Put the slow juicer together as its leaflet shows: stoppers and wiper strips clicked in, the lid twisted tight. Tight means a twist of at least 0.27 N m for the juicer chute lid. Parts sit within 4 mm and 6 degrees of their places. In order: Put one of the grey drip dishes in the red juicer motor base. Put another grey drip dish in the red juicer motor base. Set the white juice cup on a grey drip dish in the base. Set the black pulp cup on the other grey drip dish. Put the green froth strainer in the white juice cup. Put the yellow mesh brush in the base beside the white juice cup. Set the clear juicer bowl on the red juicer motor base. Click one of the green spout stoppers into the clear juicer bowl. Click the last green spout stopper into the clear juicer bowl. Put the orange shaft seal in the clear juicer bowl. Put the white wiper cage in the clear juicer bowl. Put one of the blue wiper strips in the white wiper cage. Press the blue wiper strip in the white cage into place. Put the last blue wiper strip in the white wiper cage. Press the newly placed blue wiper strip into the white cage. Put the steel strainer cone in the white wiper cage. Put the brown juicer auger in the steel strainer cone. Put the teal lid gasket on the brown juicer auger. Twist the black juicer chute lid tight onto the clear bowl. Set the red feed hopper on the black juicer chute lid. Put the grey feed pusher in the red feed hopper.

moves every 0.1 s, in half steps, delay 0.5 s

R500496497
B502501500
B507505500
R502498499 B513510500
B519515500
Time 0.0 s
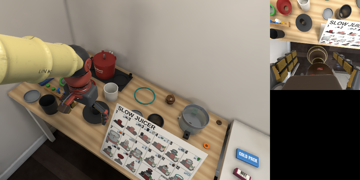C551 R470644331500600501593500462132e444517248

B525519500
R497498500 B530522500
B535525500
B538528500
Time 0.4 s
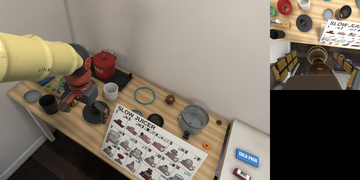C551 R470644334500600501593500462132e444517252

B541531500
B542532499
B542531499
B541530500
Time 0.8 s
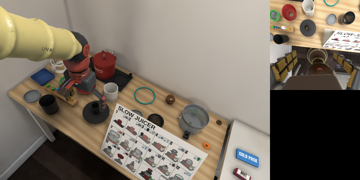C551 R466645350500600501593500462132e440517267

B539529500
B536527500
B532524500
B527520500
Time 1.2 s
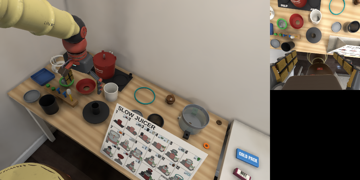C551 R460645372500600500592500462132e434517288

B522516500
B516512500
B509507500
hold
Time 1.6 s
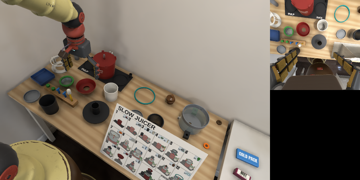C551 R454645393500600500592500462132e429517307

hold
hold
hold
hold
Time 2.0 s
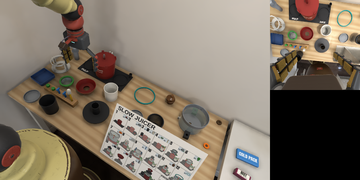C551 R453645400500600500592500462132e427517315

hold
hold
hold
R510482493500498500476
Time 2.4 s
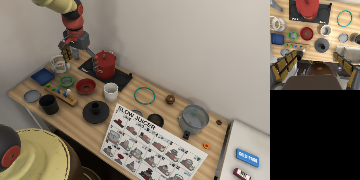C551 R453644399500600501592500462132e427517316

R525472490500496500500
R552478483500486500500
R576496476500474500500
R594508470500468500500
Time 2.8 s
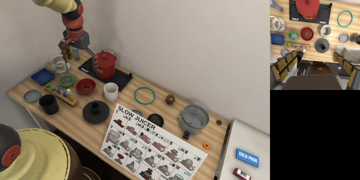C551 R453644399500600500592500462132e427517316

R602512467500468500500
R602512464499468498500
R601512466500466497500
R601512466500466497500
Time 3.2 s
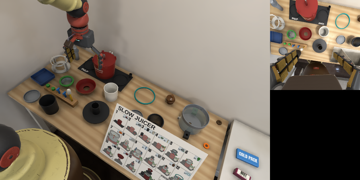C551 R463641396500600501596500473129e429516314

R603512466500468497500
R603514466500468497500
R602514467500466497500
R600514468500466497500
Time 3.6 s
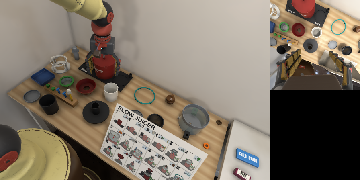C551 R485644389499600501600501498108e437518316

R596520469500468497500
R571540476499478496500
R543562484499488496500
R517578493499494498500
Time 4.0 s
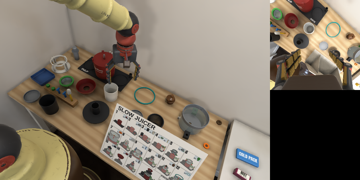C551 R507648382498600501597501523108e447521318

R502582499
R496586498500500497500
R496584498
R495586496
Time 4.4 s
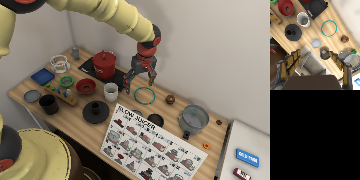C551 R523657377499600500592501539108e459527322

R497584500
R494586499
R496584501
R496584498
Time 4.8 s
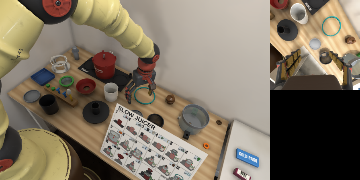C551 R524676377499600500591501540108e466535328

R496578498
R496564498
R497544500
R497526500
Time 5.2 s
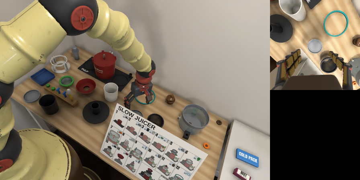C551 R524695377499600500591501540108e474545334

R496514498
hold
hold
hold
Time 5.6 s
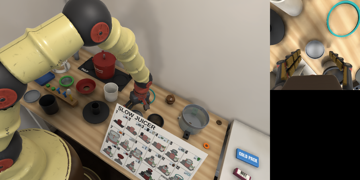C551 R524710377499600500591501540108e479554339

hold
hold
R496494498
hold
R497494500
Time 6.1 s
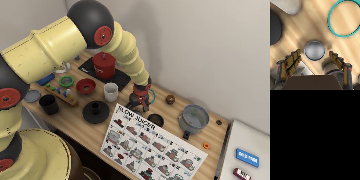C551 R524712377499600500591500540108e480556340

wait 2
R497508500
R496518501
R496522501
R497516500
R499510498
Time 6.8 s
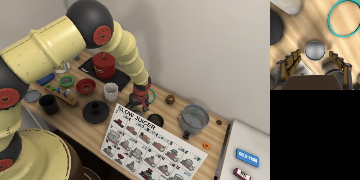C551 R524712377499600500591500540108e479555340

R499504498
hold
R497498500
R497496500500500500475
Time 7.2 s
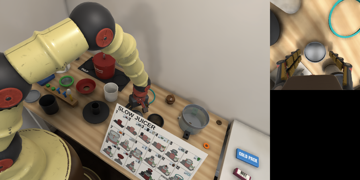C551 R523716378499600500591501540108e481559341

hold
hold
hold
hold
